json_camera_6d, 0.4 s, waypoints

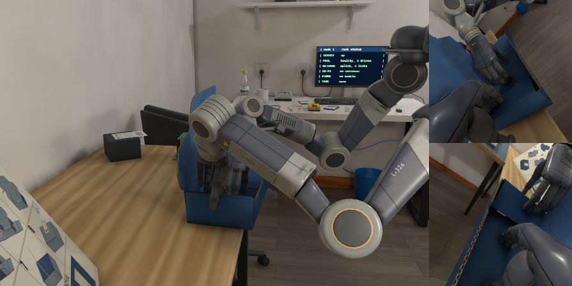R 64 134 1067, 0 96 27, -39 25 -89, 75, tips 15 1 124, 21 92 125, 4 91 125, -12 92 122, -28 93 107. L 3 122 901, -12 95 29, -14 27 -95, 61, tips 15 -8 125, 20 -83 126, 4 -86 126, -13 -80 121, -28 -84 109. Base. Camera 1238, -1 -96 -27
{"right": {"position": [0.064, 0.134, 1.067], "rotation": [0.923, 0.107, -0.370, -0.386, 0.250, -0.888], "gripper": 0.075, "thumb": [0.015, 0.001, 0.124], "index": [0.021, 0.092, 0.125], "middle": [0.004, 0.091, 0.125], "ring": [-0.012, 0.092, 0.122], "little": [-0.028, 0.093, 0.107]}, "left": {"position": [0.003, 0.122, 0.901], "rotation": [0.983, 0.151, -0.103, -0.142, 0.272, -0.952], "gripper": 0.061, "thumb": [0.015, -0.008, 0.125], "index": [0.020, -0.083, 0.126], "middle": [0.004, -0.086, 0.126], "ring": [-0.013, -0.080, 0.121], "little": [-0.028, -0.084, 0.109]}, "base": [0.000, 0.000, 0.000]}

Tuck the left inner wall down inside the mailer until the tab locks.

{"right": {"position": [0.065, 0.143, 1.070], "rotation": [0.922, 0.098, -0.375, -0.387, 0.264, -0.883], "gripper": 0.076, "thumb": [0.015, 0.002, 0.124], "index": [0.021, 0.091, 0.125], "middle": [0.003, 0.097, 0.127], "ring": [-0.012, 0.092, 0.122], "little": [-0.028, 0.093, 0.107]}, "left": {"position": [0.002, 0.140, 0.919], "rotation": [0.964, 0.025, -0.264, -0.260, 0.279, -0.924], "gripper": 0.055, "thumb": [0.016, -0.013, 0.125], "index": [0.021, -0.081, 0.126], "middle": [0.004, -0.084, 0.125], "ring": [-0.013, -0.081, 0.121], "little": [-0.028, -0.082, 0.109]}, "base": [0.000, 0.000, 0.000]}
